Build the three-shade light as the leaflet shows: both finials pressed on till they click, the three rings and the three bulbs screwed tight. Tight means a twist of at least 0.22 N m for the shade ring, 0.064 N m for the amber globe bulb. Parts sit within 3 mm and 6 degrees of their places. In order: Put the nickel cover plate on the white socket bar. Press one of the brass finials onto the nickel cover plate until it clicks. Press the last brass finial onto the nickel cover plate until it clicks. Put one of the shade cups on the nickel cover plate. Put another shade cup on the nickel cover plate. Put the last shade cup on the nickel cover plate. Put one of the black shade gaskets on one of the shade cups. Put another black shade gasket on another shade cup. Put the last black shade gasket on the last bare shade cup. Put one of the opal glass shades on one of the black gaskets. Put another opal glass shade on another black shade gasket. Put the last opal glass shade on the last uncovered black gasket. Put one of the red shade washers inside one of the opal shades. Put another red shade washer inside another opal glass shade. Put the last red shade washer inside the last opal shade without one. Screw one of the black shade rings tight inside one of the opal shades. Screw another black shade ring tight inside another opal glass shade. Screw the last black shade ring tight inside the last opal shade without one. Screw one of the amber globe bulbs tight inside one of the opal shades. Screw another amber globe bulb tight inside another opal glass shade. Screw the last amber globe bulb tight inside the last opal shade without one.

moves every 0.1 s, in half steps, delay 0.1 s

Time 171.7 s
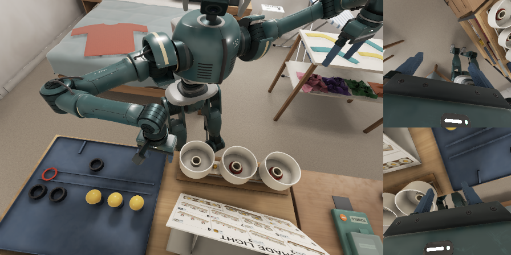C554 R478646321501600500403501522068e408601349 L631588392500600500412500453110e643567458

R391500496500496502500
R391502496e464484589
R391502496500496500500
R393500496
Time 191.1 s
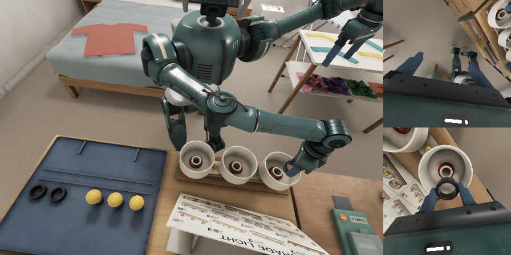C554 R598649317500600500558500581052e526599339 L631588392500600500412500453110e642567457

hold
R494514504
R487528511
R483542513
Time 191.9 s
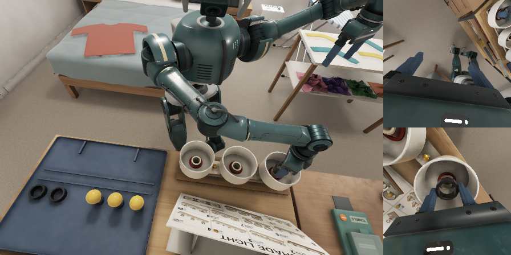C554 R594660320500600499559500581052e520605334 L631588392500600500412500453110e642567457

R500522500
R502512500
hold
hold
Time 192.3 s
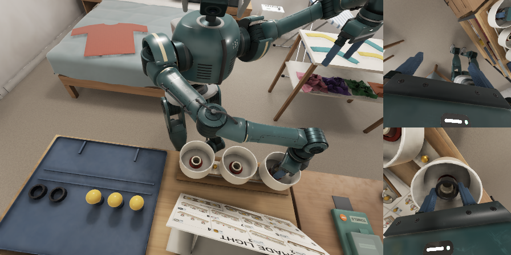C554 R594663320500600500559500581052e520607334 L631587392500600500412500453110e642567457

R502508498500546500500
R502508498500592498500
R500508498498612498500
R500508498498614498500
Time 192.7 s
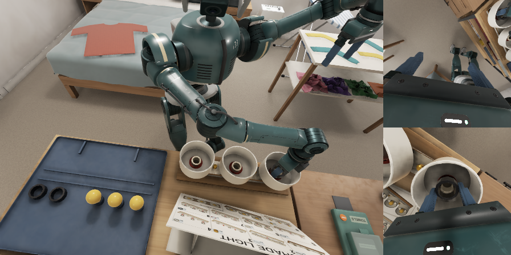C554 R594663320500600500587500550052e520607334 L631587392500600500412500453110e642567457

R500508498498614496500
R500508498498616496500
R500508498498616496500
R500506498498614496500
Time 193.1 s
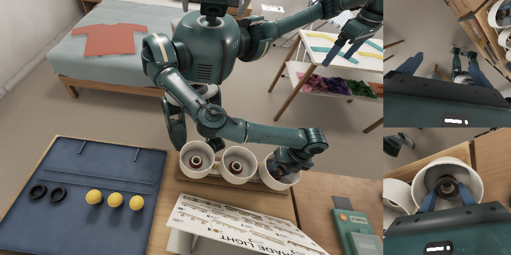C554 R594663320499600500595501469052e520608334 L631588392500600500412500453110e642567457

R500506498498614496500
R500506498498616496500e496514498
R500506498498616496500
R500506498498616496500
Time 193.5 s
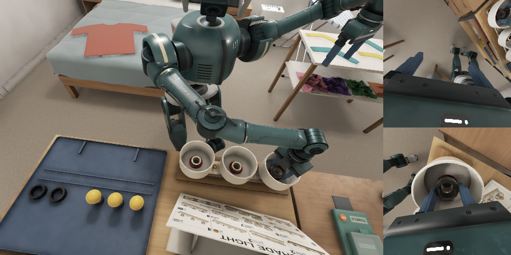C554 R593663320499600501540501408052e520609334 L631588392500600500412500453110e642567457

R500506498496614496500
R500504498496614498500
R500504498496616498500
R500504498496616498500
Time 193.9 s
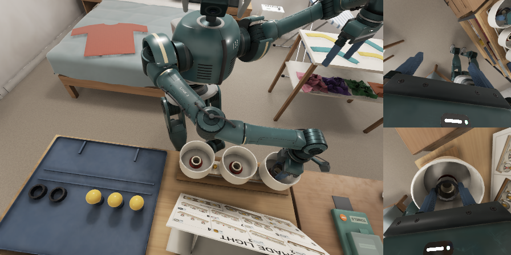C554 R593663320500600501459501409052e520611334 L631588392500600500412500453110e642567457

R500504498496614500500
R500504498498614500500
R500504498496616500500e504514506
R500504498496616500500
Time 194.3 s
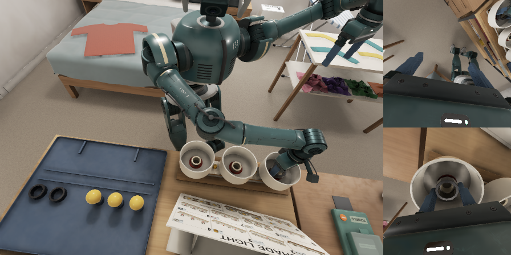C554 R594664320500600501405500469052e520612334 L631587392500600500412500453110e642567457

R500504498498614498500
R500502498498614498500
R500502498498616498500
R502502498498616498500
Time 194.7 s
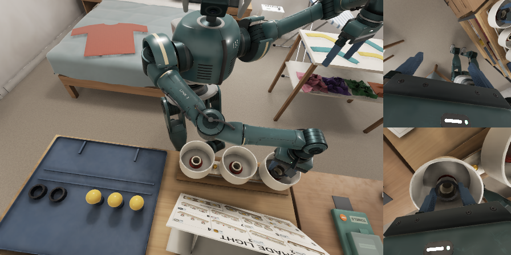C554 R594664320500600501414499550052e520614335 L631588392500600500412500453110e642567457

R500502498496614498500
R500502498496606498500
R500502498496566498500
R500502498496524498500
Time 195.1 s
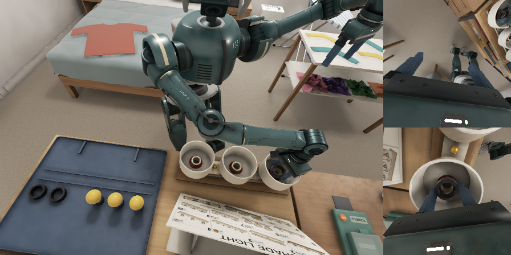C554 R594664320499600501474499597052e521615336 L631588392500600500412500453110e642567457

hold
hold
R500502498498500498514
R500502498498500498509
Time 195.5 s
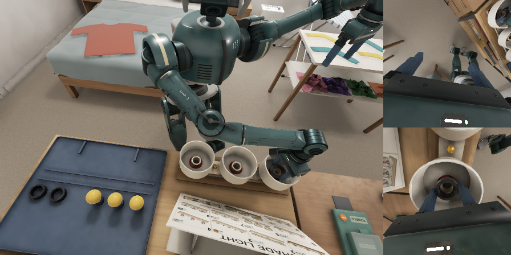C554 R594664320500600501479499598052e521615336 L631588392500600500412500453110e642567457

hold
hold
R502498502498492500500
R500500500500454502500
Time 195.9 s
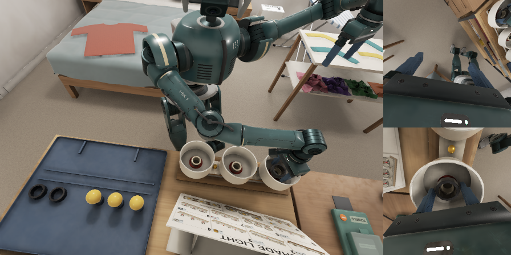C554 R594664320500600500479500598060e521616335 L631588392500600500412500453110e642567457

R500500500500414502500
R500500500500396502500
R500498500500392502500
R500500500502392502500
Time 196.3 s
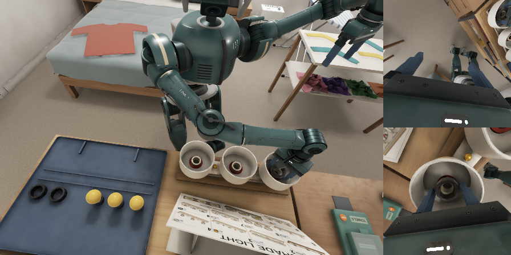C554 R594664320500600500426500567060e521614335 L631588392500600500412500453110e642567457

R500500500502390502500
R500500498500390502500
R498500498500392502500
R498500500502392502500
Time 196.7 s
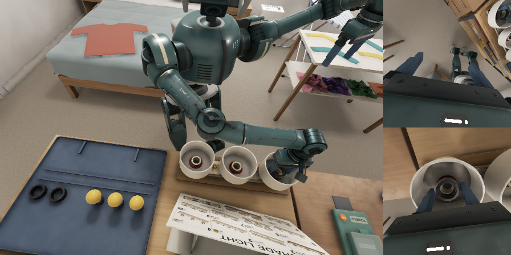C554 R594664320500600500400500493060e520612335 L631588392500600500412500453110e642567457

R500500500502392502500
R502500500500392502500e502502502
R500500500500390502500
R500500500502390502500
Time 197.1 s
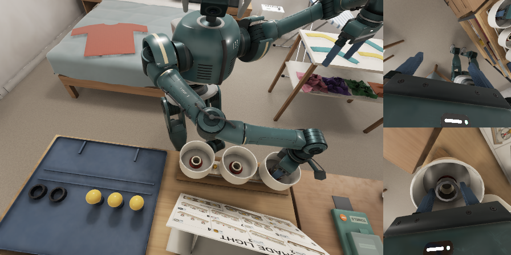C554 R594664320500600499436499423060e520611334 L631588392500600500412500453110e642567457

R500500500502392502500
R500500500502392502500
R500500500500392502500
R500500498500392502500
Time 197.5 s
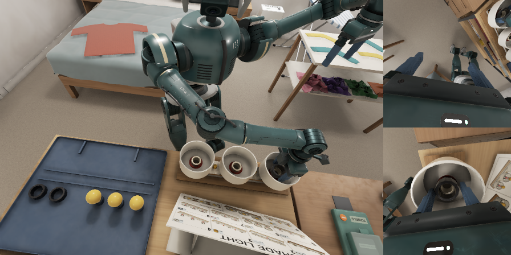C554 R594664320500600500511500401060e520610334 L631588392500600500412500453110e642567457

R500500500502390502500
R500500500502390502500
R500500500502392502500
R500500500502392502500
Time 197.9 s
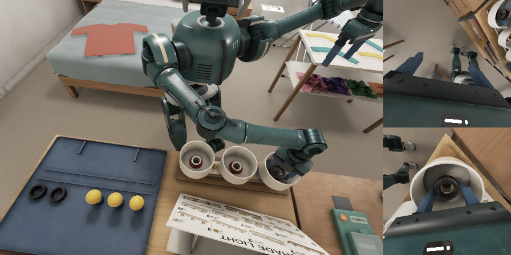C554 R594664320500600500579500439060e520609334 L631588392500600500412500453110e642567457

R500500500500390502500
R500500500500390502500
R500500500502392502500
R500500500502392502500
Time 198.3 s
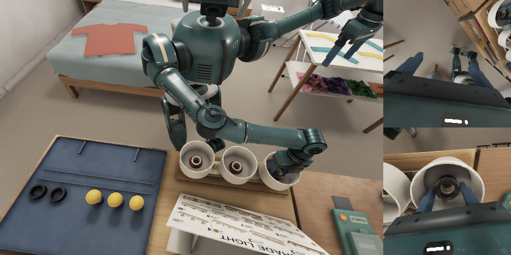C554 R594664320500600499599500515060e520608333 L631588392500600500412500453110e642567457

R500500500500398502500
R500500500500436502500
R500500500500476500500
hold
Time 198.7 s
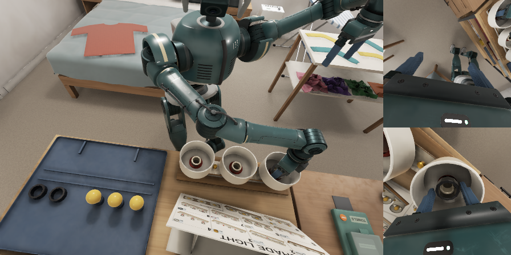C554 R594664320500600499574500567060e520607333 L631588392500600500412500453110e642567457

hold
R500500500500502500486
hold
hold
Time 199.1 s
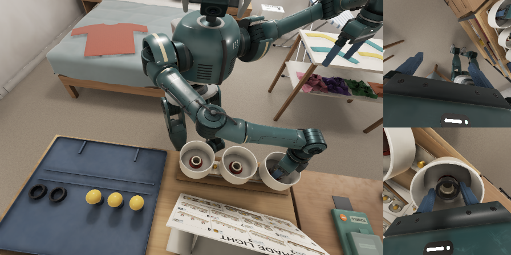C554 R594664320500600499574500567055e520607333 L631588392500600500412500453110e642567457

hold
R498500500500508500500
R498500500500546500494
R498500500500588500500
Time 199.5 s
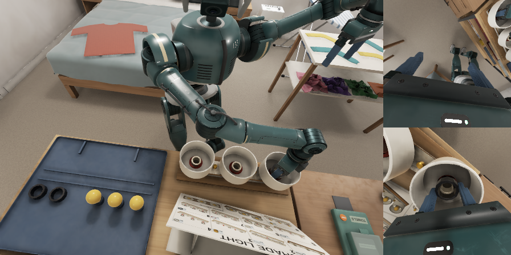C554 R594664320500600499578500563052e520607333 L631588392500600500412500453110e642567457

R498500500500610498500
R500500500500614498500e500512502
R500500500498614498500
R500500500498614496500
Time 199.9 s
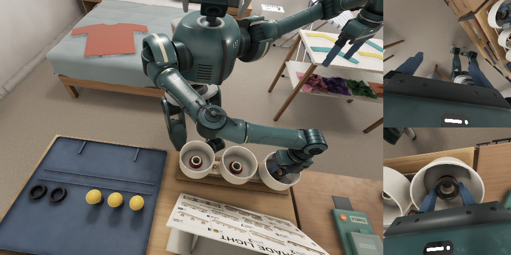C554 R594664320499600500599501488052e520608334 L631588392500600500412500453110e642568457

R500500500498612496500
R500500500498612496500
R502500500498614496500
R502500500498614496500
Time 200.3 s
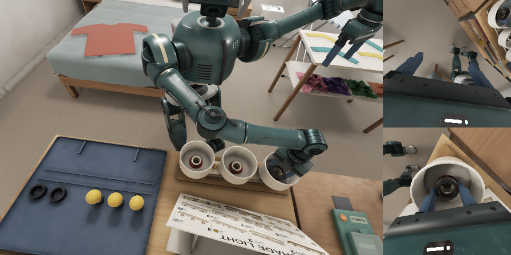C554 R593664320499600500558501419052e520609334 L631588392500600500412500453110e642568457

R502500500496614496500
R502500498496614496500
R502500498496612496500
R502500498496612498500
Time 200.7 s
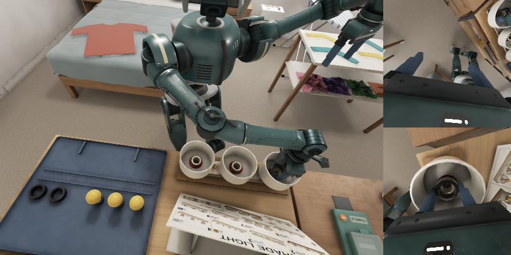C554 R593664320500600501478501402052e520610334 L631587392500600500412500453110e642568457

R502500498496614498500
R502500498496614498500e502514504
R502500498496614498500
R502500498496614498500
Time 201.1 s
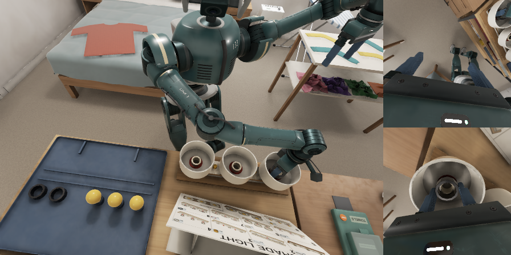C554 R593664320500600501413500451052e520612334 L631587392500600500412500453110e642568457

R502500498498612498500
R500500498498612498500
R500500498498614498500
R500500498498614498500
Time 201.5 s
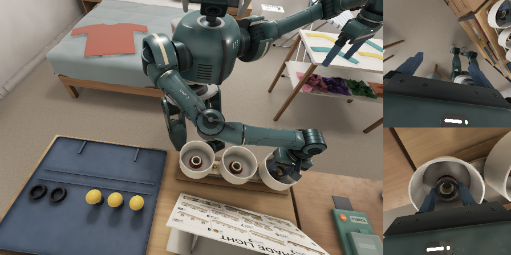C554 R594665320500600500405500531052e520614335 L631588392500600500412500453110e642567457

R500500498498614498500
R500500498498606496500
R500500498498568498500
hold
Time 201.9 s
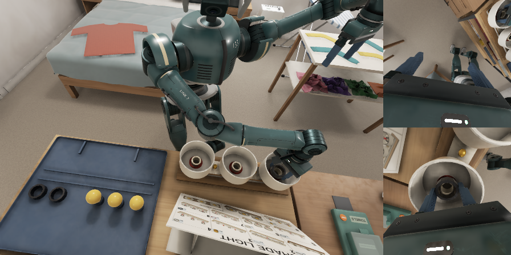C554 R594665320500600501455499589052e521615335 L631588392500600500412500453110e642567457

hold
hold
R500500498498500500514
R500500498498500500508
hold
